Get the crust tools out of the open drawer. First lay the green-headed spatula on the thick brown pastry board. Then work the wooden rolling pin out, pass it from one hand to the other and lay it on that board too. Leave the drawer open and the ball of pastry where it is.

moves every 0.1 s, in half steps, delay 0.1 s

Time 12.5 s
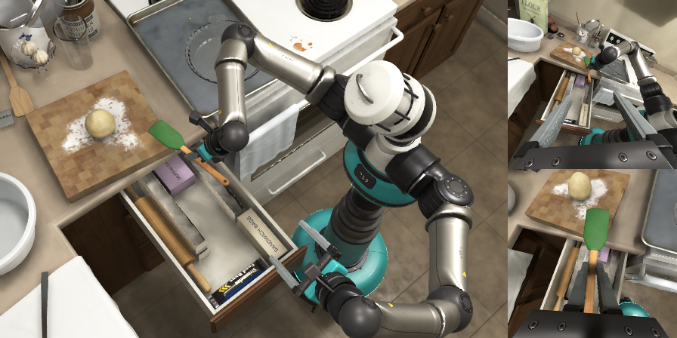C562 R470818428453585526563511577016e499766480 L526760349455549575562456566080e605771319

R427494571504500499500e515520547
R427494571504500499500
R427494571504498499500
R426494572504498499500
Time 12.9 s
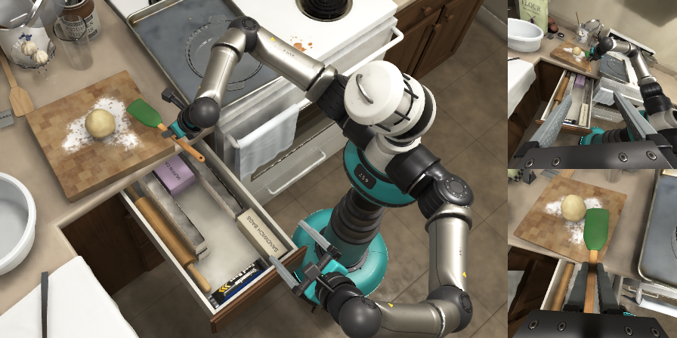C562 R452816446455585529563507577016e502771491 L526760349455549575562456566080e605771319

R428494573504500499500
R429496571502500499500
R430502567502500499500
R433512564504500499500e500502500
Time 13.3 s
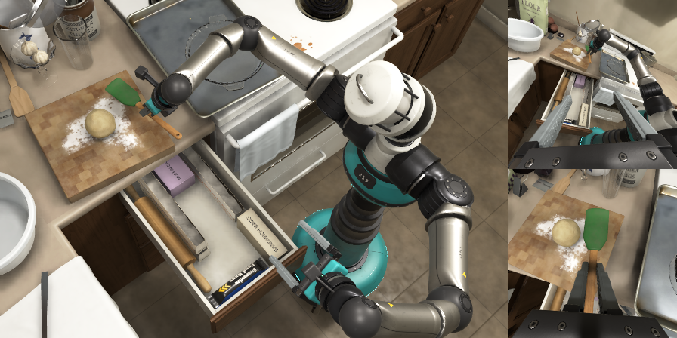C562 R438816460457585530563505578016e504775495 L526760349455549575562456566080e605771319

R441528554
R450540543502498500500
R463554534
R474558522
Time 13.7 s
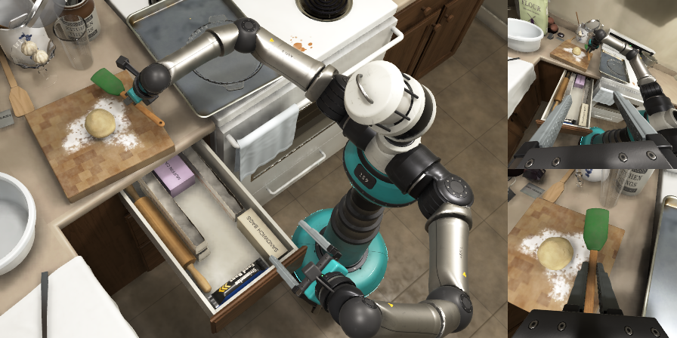C562 R423823474458585532563502578016e503777495 L526760349455549575562456566080e605771319

R483554512
R490542506
R495524503
hold
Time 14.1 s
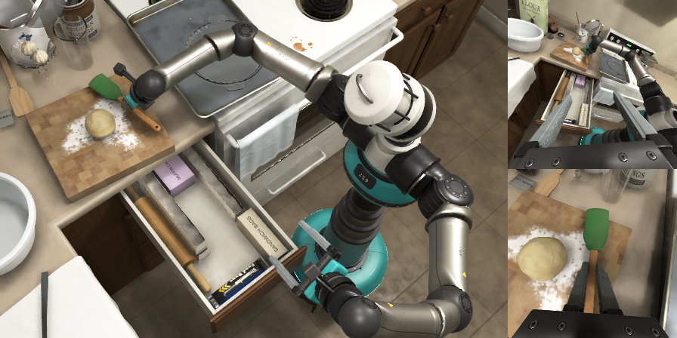C562 R420834476457585532562502578016e502780495 L526760349455549575562456566080e605771319

hold
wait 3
R503500497
R506502493
R506502491
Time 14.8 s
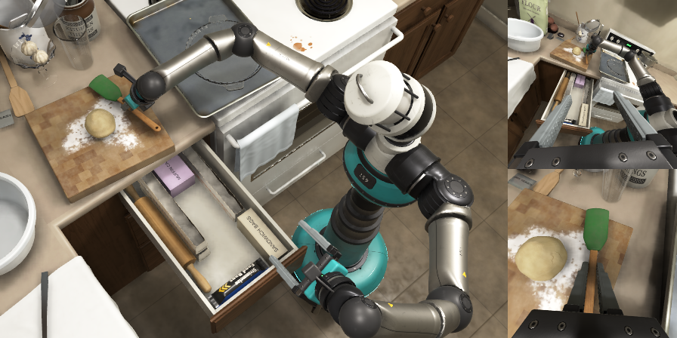C562 R420834476457585531562503578016e502780495 L526760349455549575562456566080e605771319

R506502491
R506502491
R506506491
R504508493
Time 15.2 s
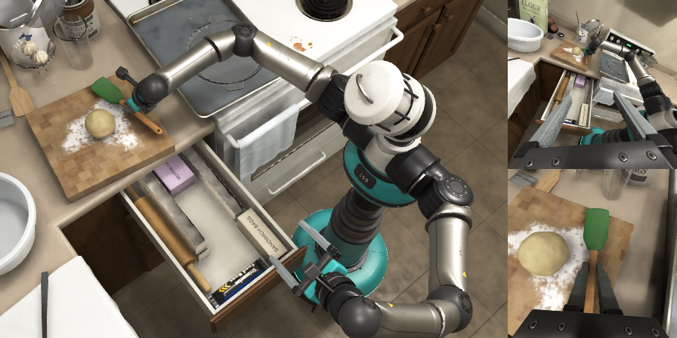C562 R421834474457585531562503578016e502780495 L526760349455549575562456566080e605771319

R503508495
R502510499
R500512500
R500512500
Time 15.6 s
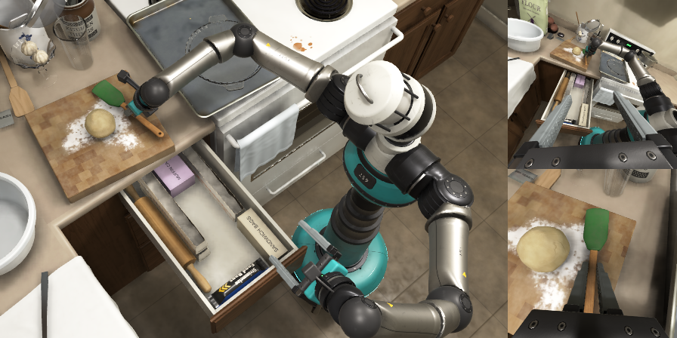C562 R422836473457585531562503578016e502781495 L526760349455549575562456566080e605771319

R500510500
R500500500
hold
hold
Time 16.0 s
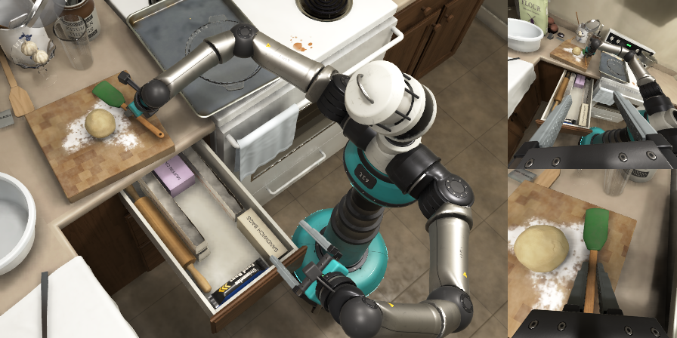C562 R422837473457585532562502578016e502781494 L526760349455549575562456566080e605771319

hold
hold
hold
R500500500500500500519
hold
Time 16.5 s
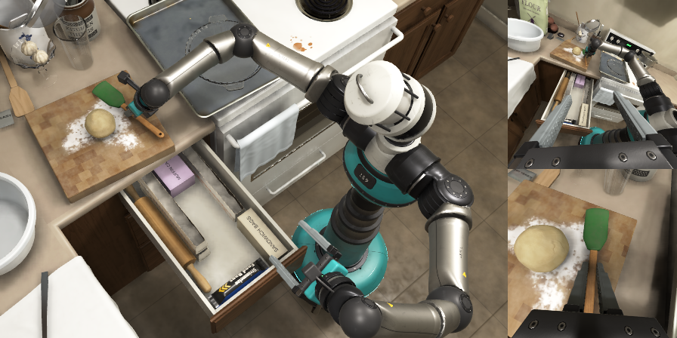C562 R422837473457585531562503578016e502781495 L526760349455549575562456566080e605771319

hold
hold
R502490499 L495508503496500501460
R505470497 L488524507491500502460
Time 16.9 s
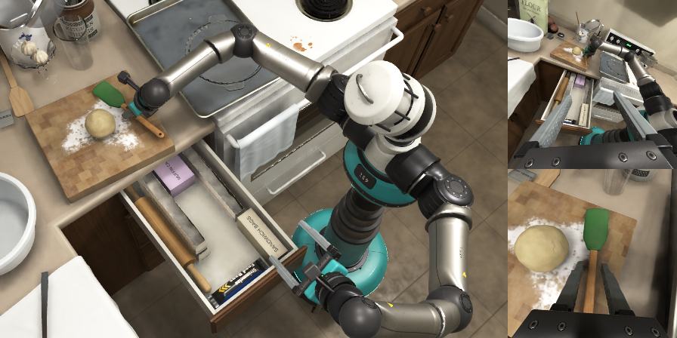C562 R422837473457585532563502578035e502781495 L526761350455549575562457566080e605771319

R508450492 L480544516483500504460
R513434489 L472562522475500508500
R519426480500494500506 L465574524469500509500
R529424468500486502500 L463578524467500510500
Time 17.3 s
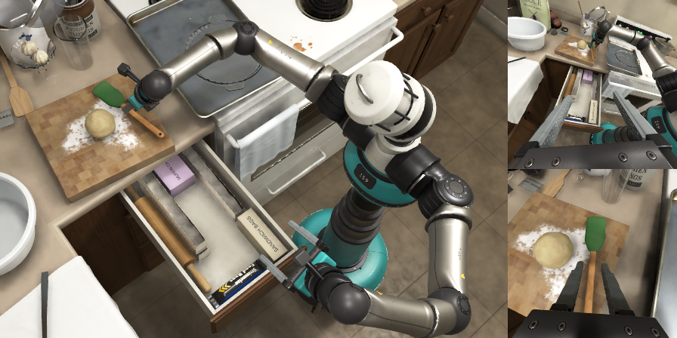C562 R425825471457585531562503579035e503779495 L520772353453558566563470571080e605773319

R536432453499478504508 L463578526467500510460
R543442443497472505500 L463578524467500510464
R547448435496466507506 L463576524467500510500
R549450434496464507500 L463574524467500510500
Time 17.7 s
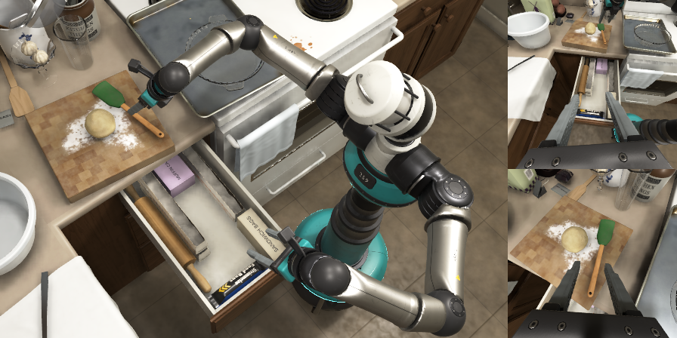C562 R433810460448583521546506589051e505777498 L512789359448569550565494576046e604776318

R549452434496464507506 L463574524465500510500e482496506
R549452434497466505500 L464572522465500510500
R549452434495466505507 L464570522467500510500
R550452432494464507500 L463572524467500510500
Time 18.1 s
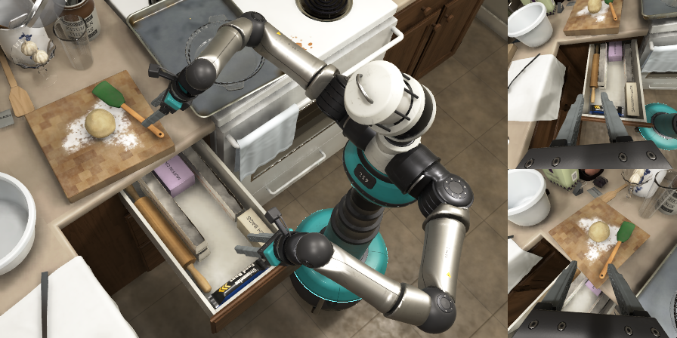C562 R443801447441581506523510597059e507777500 L505803363443575533565516575033e599776320

R551452434496464507506 L464572522467500510500
R551452434496464507500 L464570522467500510500
R549452434497466505508 L464572522467498510500
R548454438497466505500 L461572523467498510500
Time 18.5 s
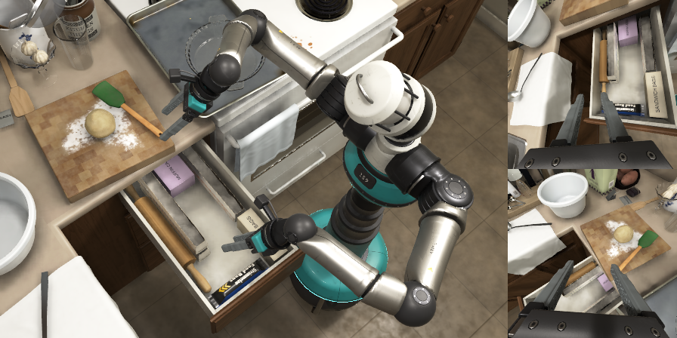C562 R456789431437576484492514599076e507774500 L496821369437577511562542566033e590777323

R542462447497472505500 L461574523467500510500
R530472462497480503500e503480495 L461574523467500510500
R518484478498488501500 L464576520471500509500
R506492491 L468574515478500507500e454538536
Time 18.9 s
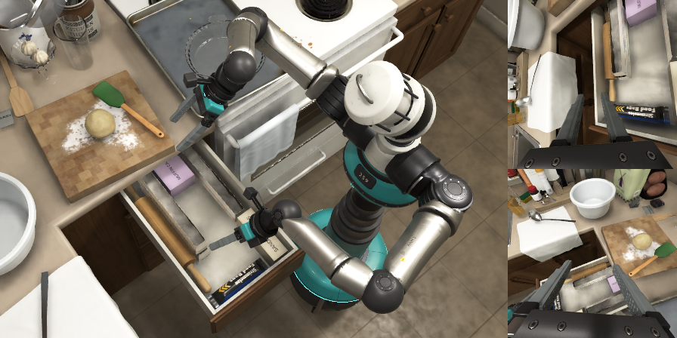C562 R464781421439574471473515595080e507769497 L487838375431572492558561554033e576782331

L473572510484500504500e463536532
L478568507489500503500
L481564503493500502500
L483562502
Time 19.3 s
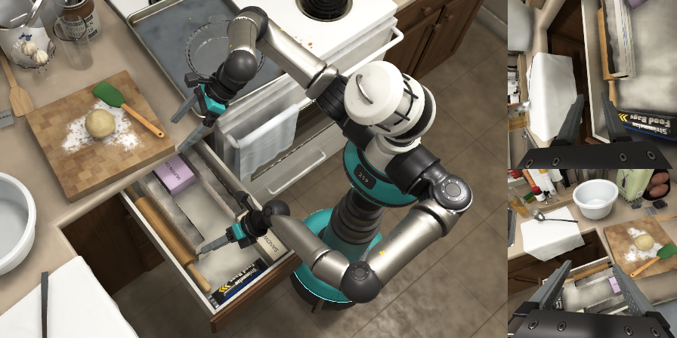C562 R465781420439574470473516595080e507769497 L481854377429569484556568546033e568791338

L486560499
L488558499
L488556499
L485556501
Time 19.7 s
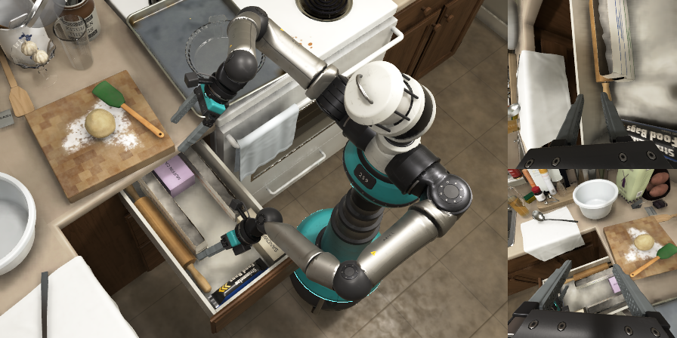C562 R465781420439574470473516595080e507769497 L478867377429569484556569546033e565800342

L486556499
L488558499
L490552500e495528521
L490542500
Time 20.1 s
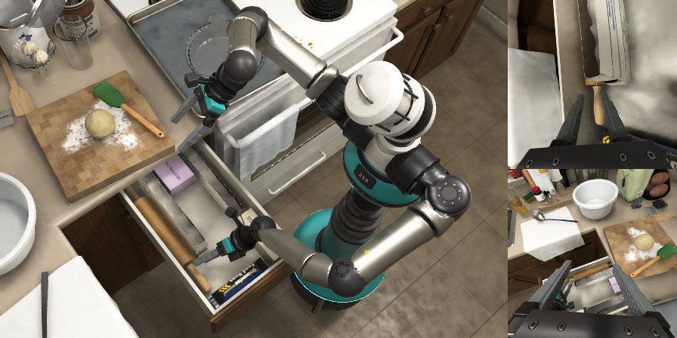C562 R465781420439574470473516595080e507769497 L475880376429569484556568546033e564809346

L494528501
L498512500
L500502500
hold
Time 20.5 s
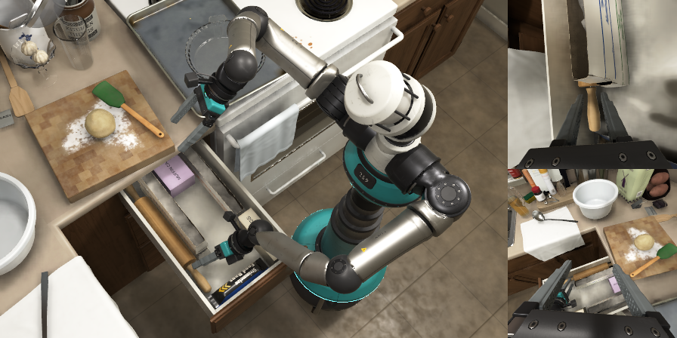C562 R465781420439574470473516595080e507769497 L474885376429569484556569546033e564813349

hold
L498502500
L495504497
L495506495
L494506492
L493506494
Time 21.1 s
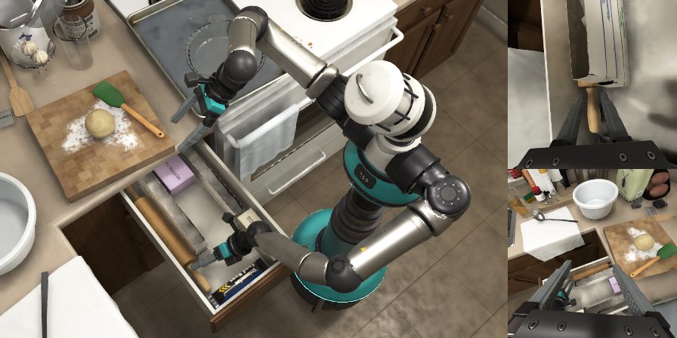C562 R465781420439574470473516595080e507769497 L473886375429569484556569546033e563813350

L493508494
L495508495
L495508495
L495508495
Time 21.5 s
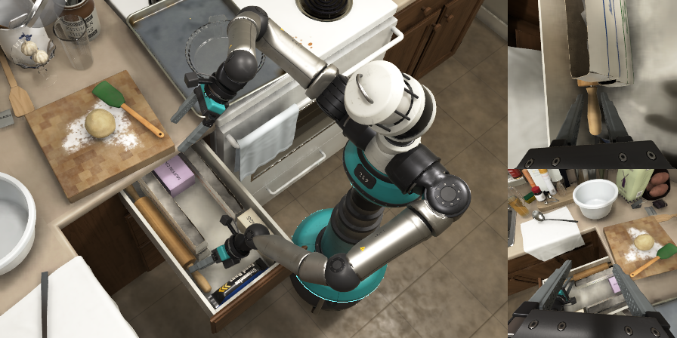C562 R465781420439574470473516595080e507769497 L472887374429569484556569546033e563814350

L495508497
L493508496
L493508496
L495508495
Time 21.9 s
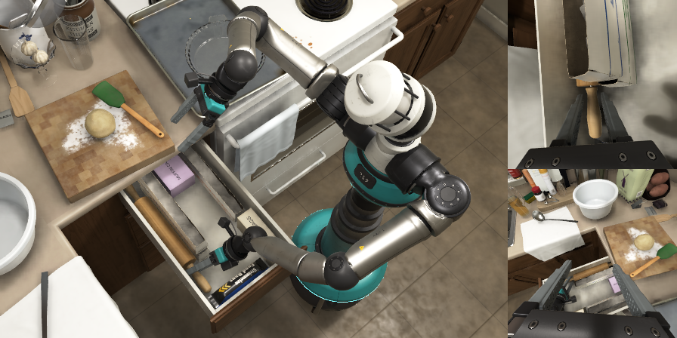C562 R465781420439574470473516595080e507769497 L470889373429569484556569546033e563815352

L495508495
L493508494
L493508494
L495508495
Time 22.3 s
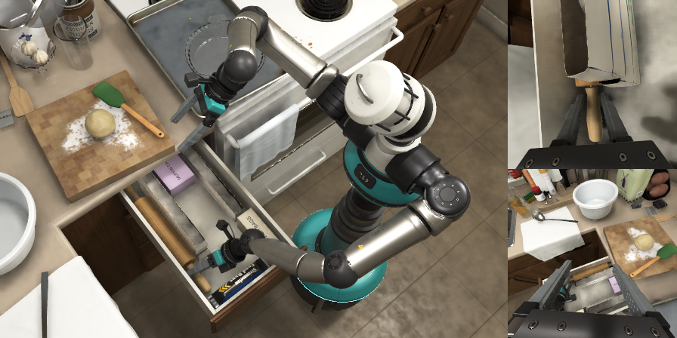C562 R465781420439574470473516595080e507769497 L469891372429569484556569546033e563816353

L500500500
hold
hold
hold
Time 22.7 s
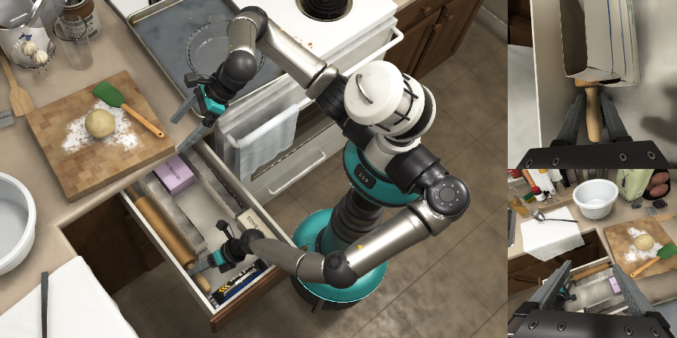C562 R465781420439574470473516595080e507769497 L469891372429569484556569546033e563817353

hold
hold
L500500500500500500468
hold
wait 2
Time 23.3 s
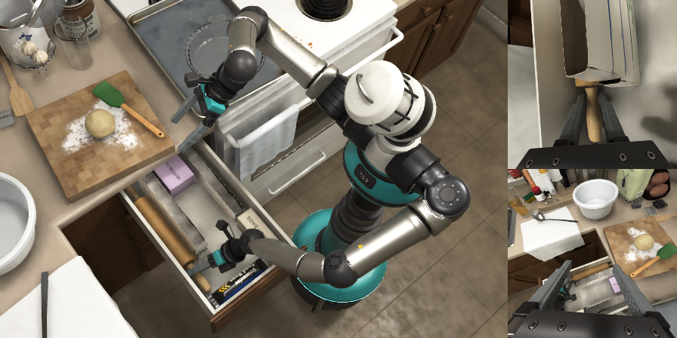C562 R465781420439574470473516595080e507769497 L469891372429569484556569546023e563817353

hold
hold
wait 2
L500486498494502499500
L501470496486502499500
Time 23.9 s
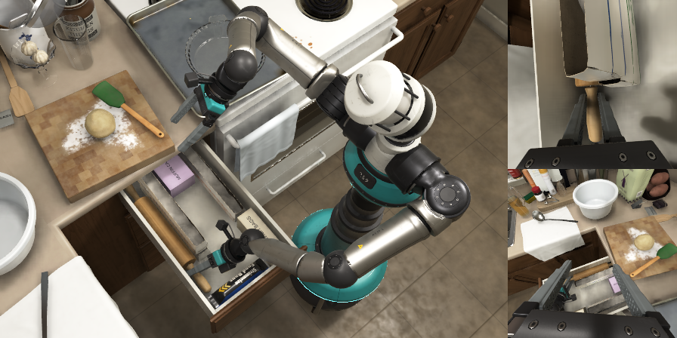C562 R465781420439574470473516595080e507769497 L469891372429569484556569546022e563817353

L501452496480500497500
L503440497476502496500
R501500494497504495500 L503434497474502496500
R503502488495508488500 L503430495472502495500
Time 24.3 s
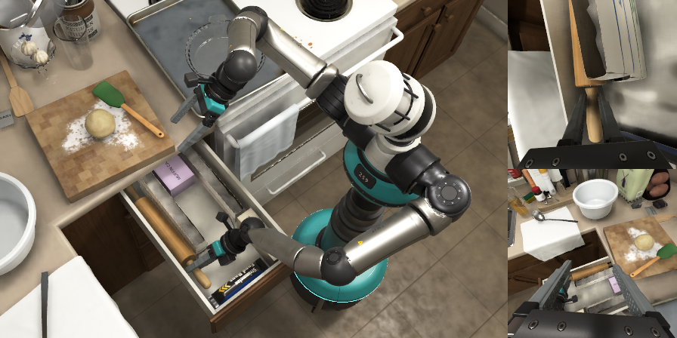C562 R465781420440574470473516595080e507769497 L469880372431568474559573533022e560810353

R505504481493512480500 L501422494470502497500
R506504477490514475500 L501416496468504496500
R506502475488516472500 L501408496467506494500
R506504475486518472500 L501402494465506493500e486428515
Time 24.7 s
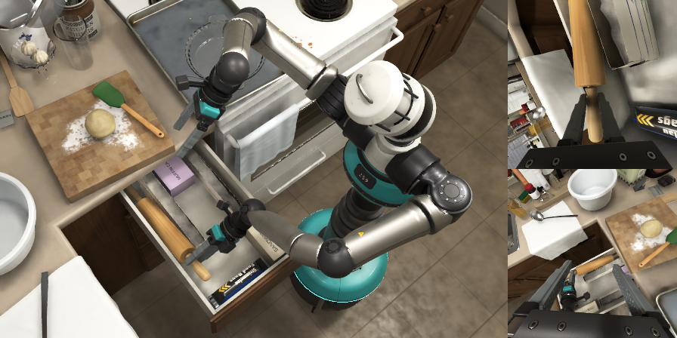C562 R466781416449581471486526596080e505765493 L470863371433563461563576514022e557799354

R506504475486518472500 L503402497465506493500
R506502475486518472500 L503406497465508493500
R506502475487518470500 L503408497465510491500
R506502475487516470500 L501412494465510491500
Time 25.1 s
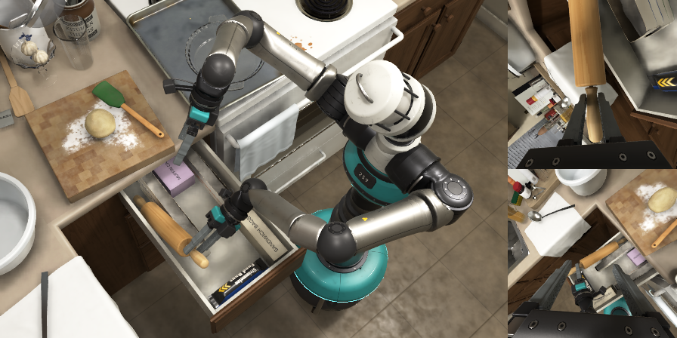C562 R467782411462587469503535594080e503762487 L471844370434556450567574492022e555783357

R506502475486516472500 L501418494467510492500
R506502475486518472500 L503422497467512492500
R508502477486518472500 L503426497467514490500
R508500477486518472500 L503430497467514490500
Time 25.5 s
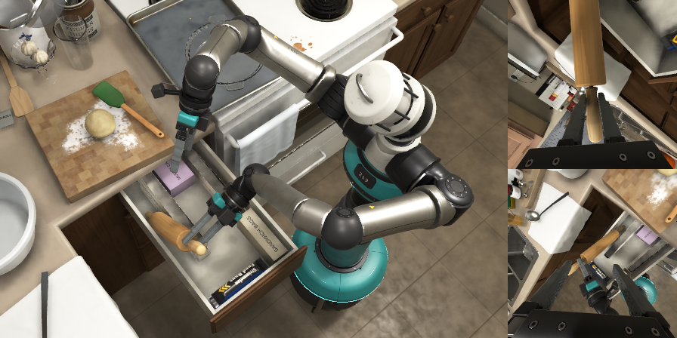C562 R468783405478591464524541588080e502761482 L471826369433547442571563468022e556771360

R506500475486518472500e498494485 L503436497469514490500
R506500475486516472500 L501440494470514488500
R506500477486516472500 L501446494470514488500
R506500477487518470500 L503450497470516488500
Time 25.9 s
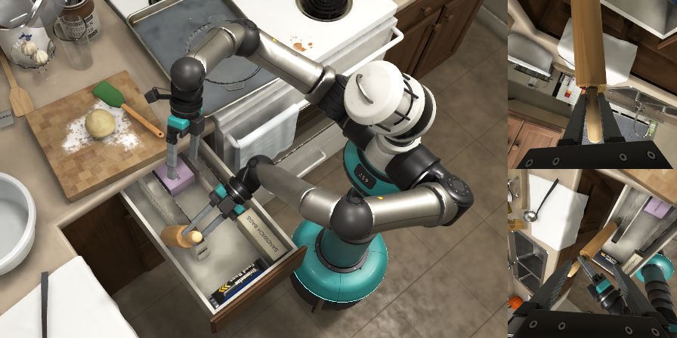C562 R469783400493590457545542579080e501761479 L472812368430539440571545447022e559762362

R506498475487518470500 L503456497470516487500
R507498473488518472500 L503456497472516487500
R506500475488518472500 L502452499475516486500
R506498475486518472500 L503442497475516486500
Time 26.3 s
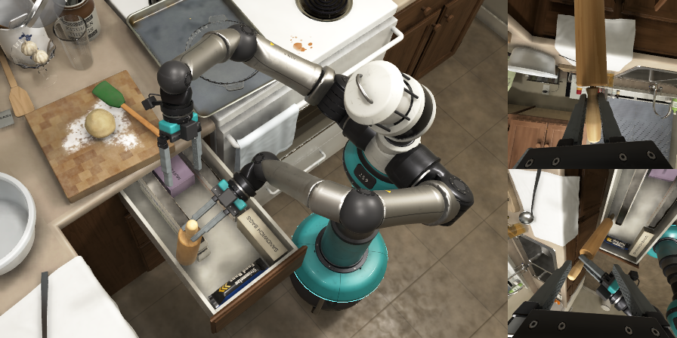C562 R471782394507585447566535566080e499762476 L472802367426533441567520428021e562754363

R504498474486516472500 L502426499477516486500
R504498474487516470500 L502412499483516487500
R505498472487518470500 L502402500489512493500
R505496472486518472500e498508501 L500400500496510499500
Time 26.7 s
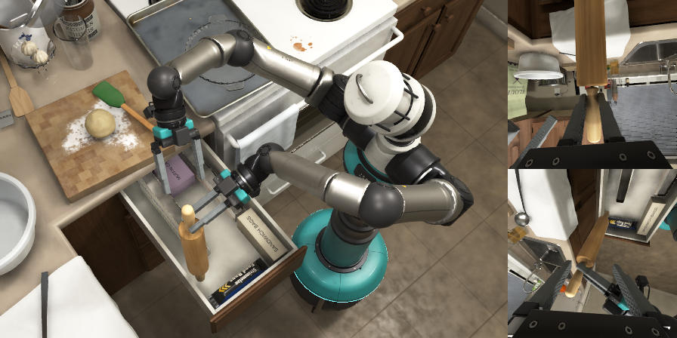C562 R472782389517577439579526555080e498765474 L473788367424533444560502420021e569745363

R504496474486518472500 L500398502500508502500
R503498472486518472500 L502400499500508502500
R503498472486516472500 L508412494500510502500
R504496474488516474500 L514426487500512502500
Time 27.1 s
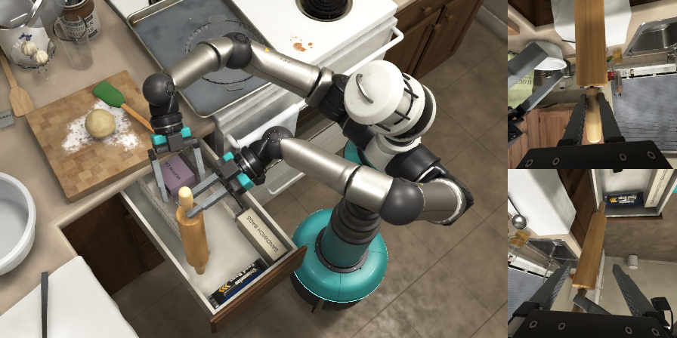C562 R472781381525564428591510540080e497767474 L473764367420533450553500415021e577738361

R503498480490512481500 L518450484498512501500
R501498486495508488500 L516470485498510501500
R501498494498504493500 L508486492500506502500
hold
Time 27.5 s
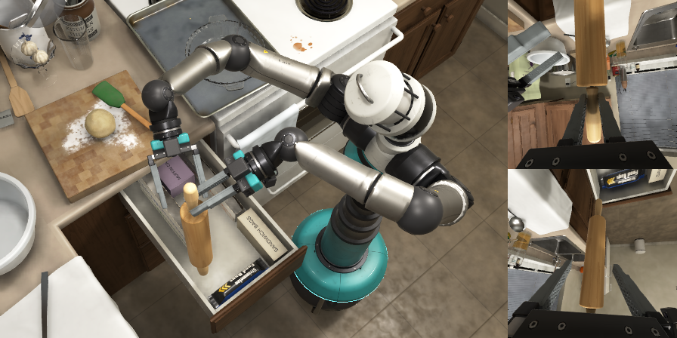C562 R473781378526557422595500532080e496770474 L476755364416532456547500412021e584735356

hold
R500500500 L501498502498500500500
hold
hold
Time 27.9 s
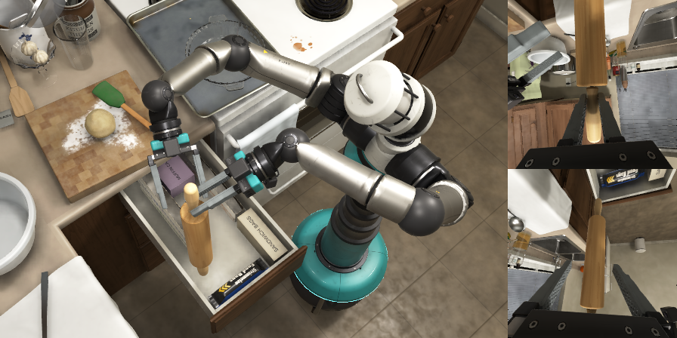C562 R473781377527556422595499532080e496770474 L476754364416532457546500411021e585735355

R508510485
R516520469
R519528457
R520530453e497500481
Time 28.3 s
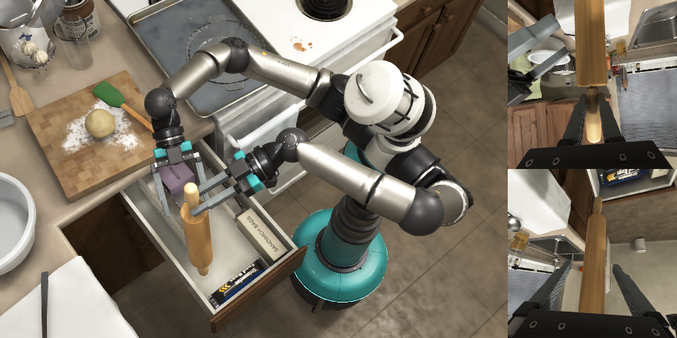C562 R475784373527556422595499532080e495770473 L476754364416532456546500411021e585735355

R519530457e497498481
R516526461
R510524467
R509520473
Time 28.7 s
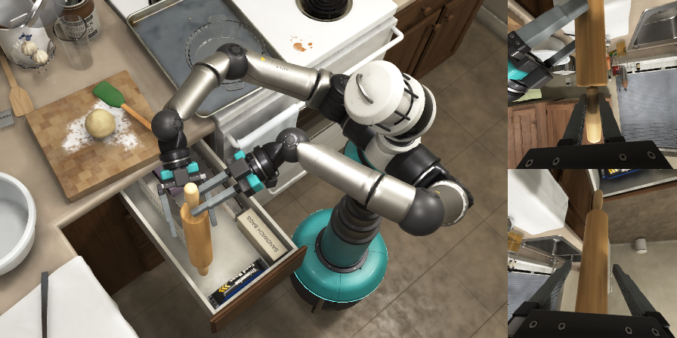C562 R478790363527557422595499532080e494771469 L476754364416532456546500411021e585735355

R506512485
R503504495
hold
R502498500500500500460
R502498500500500500460
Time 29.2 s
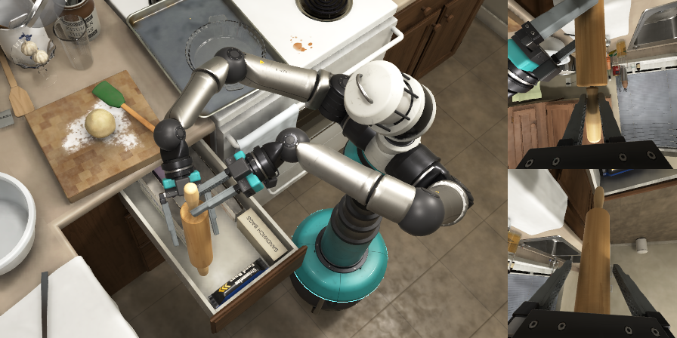C562 R479792361527556422595499532080e494772466 L476754364416532456546500411021e585735355

R500500502500500500460
R500500502500500500460
R500500500500500500460
R502500500500500500490
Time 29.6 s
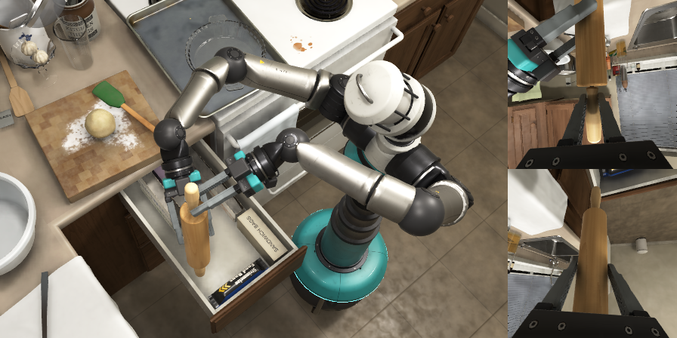C562 R479792361527556422595499532058e494772466 L476754364416532456546500411021e585735355

R500498500500500500490
R500498500500500500490
hold
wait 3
L500500500500500500525
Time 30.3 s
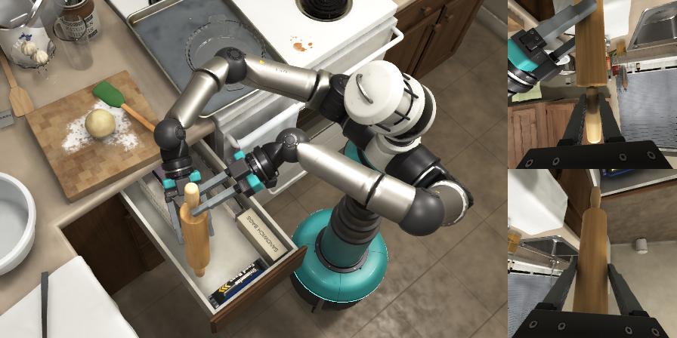C562 R479792361527557422595499532058e494772466 L476754363416532456546500411021e585735355

hold
hold
hold
hold
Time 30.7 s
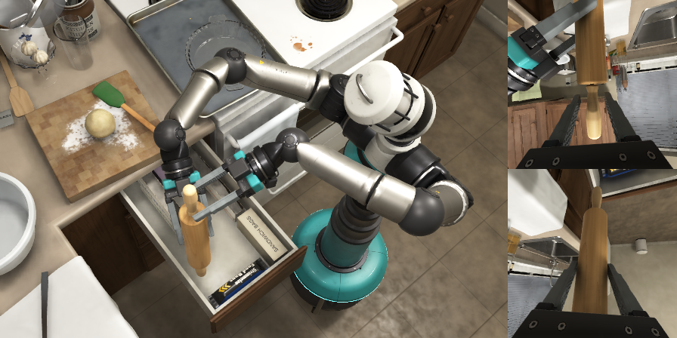C562 R479793361527557422595499532057e494772466 L476754363416532456546500411046e585735355

hold
L509498504500500500504
L525492514
L550482523500500500510e536478503
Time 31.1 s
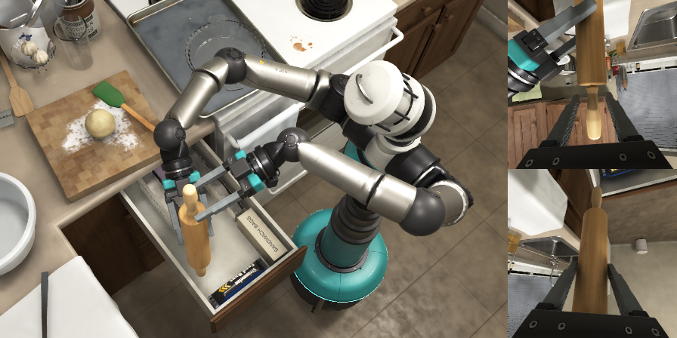C562 R479793360527557422595499532057e494772466 L477754364416532456546500411050e585735355

L572478526e554472499
R499496506500498502500 L587482513500500500507e567476488
R495498513502494507500 L595494491
R488500522507490514500 L596504470500500498506
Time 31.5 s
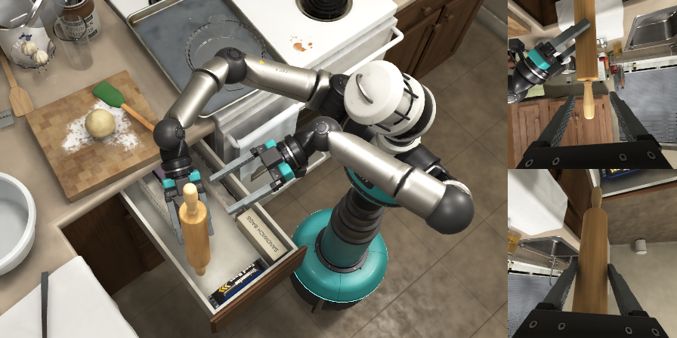C562 R479793361527558423594500533057e494772466 L494750368416531457546500411066e596730354

R482500531510486519500 L595510458
R480500540511482521500 L590514454500500498508
R477500544513480524500e505482497 L585514457
R474500545514480526500 L571512464e559538453
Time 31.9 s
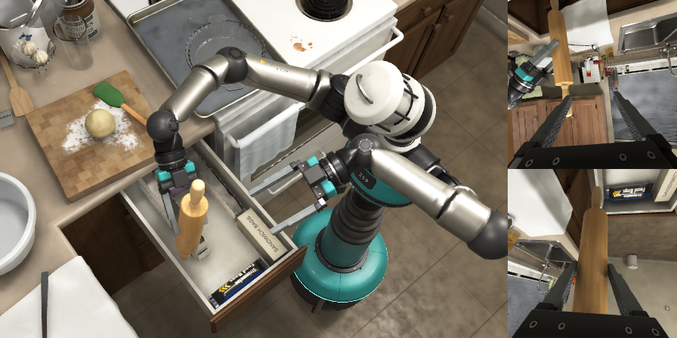C562 R475793369526568431589511544057e494770465 L514752359416532457545499411080e615732344

R474502545516480527500 L550508473
R475504543514480526500 L527506482
R475502543514480526500
R474500545514478526500 L504500499
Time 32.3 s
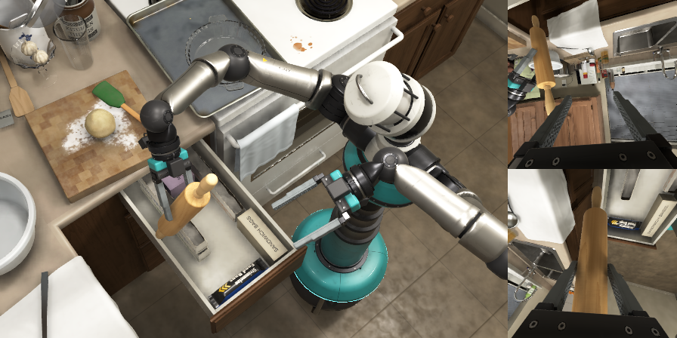C562 R469795378520580443577523560057e495767464 L524754354416532457545499411080e625738336

R474500545515478524500
R475500543515480524500 L500500500
R475498543516480527500e507480504
R472498545516480527500
